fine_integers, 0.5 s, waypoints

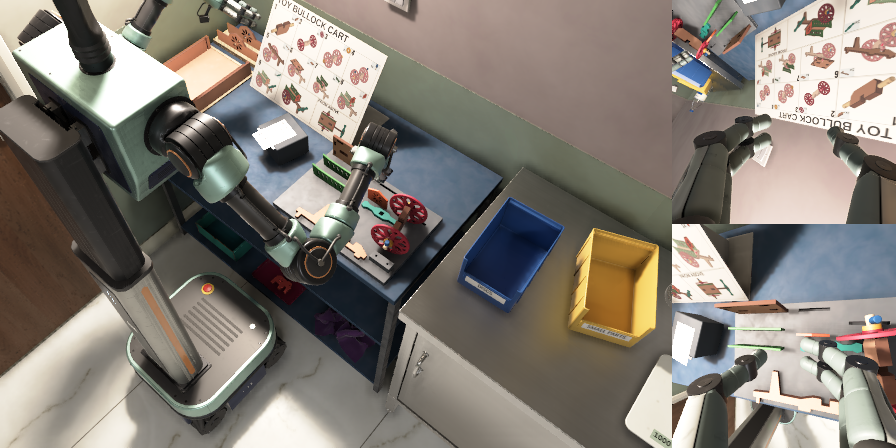R 491 -337 189, 32 29 -90, 7 -96 -28, 36, tips 0 -27 145, 12 26 147, -12 26 147. L 600 177 350, 50 -67 -54, 61 72 -32, 62, tips 0 58 146, 12 -22 146, -12 -21 146. Base. Camera -312 -891 1367, 43 36 -83, 64 -77 0
49117,-33703,18889,-28055,-334,-4705,3605,0,-2725,14550,1152,2616,14690,-1151,2564,14680,59987,17698,35007,5928,21675,-7461,6198,0,5754,14558,1151,-2172,14617,-1152,-2136,14614,0,0,0

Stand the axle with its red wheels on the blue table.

44960,-47479,11392,-30091,-2727,-5012,3611,0,-2736,14547,1152,2627,14684,-1151,2576,14675,59983,17649,35021,5916,21668,-7471,6186,0,5833,14560,1151,-2228,14561,-1152,-2191,14558,2,-7,0
